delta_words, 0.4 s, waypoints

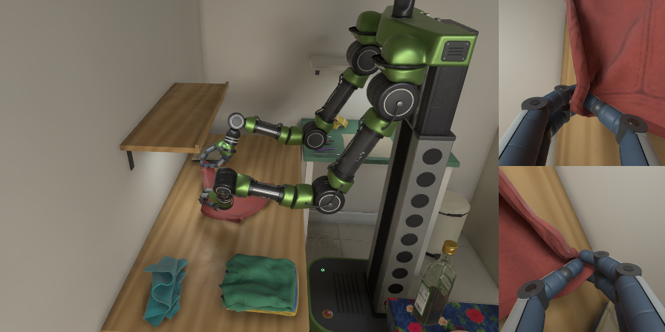R -204 805 1393, -81 57 -12, -56 -73 39, 0, tips 0 -7 146, 12 5 148, -12 4 146. L -177 827 1143, -59 51 62, 58 81 -11, 0, tips 0 8 146, 12 -5 147, -12 -4 148. Base. Camera 891, 0 51 86, 100 1 0

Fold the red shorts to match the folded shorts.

R right 28 up 18 near 7 tipaway 8 ccw 8 tipleft 11 open 1t500512494i500488495m500492496 L right 12 up 7 near 4 cw 2 tipleft 1t500473484i500521489m500523488 B500500500
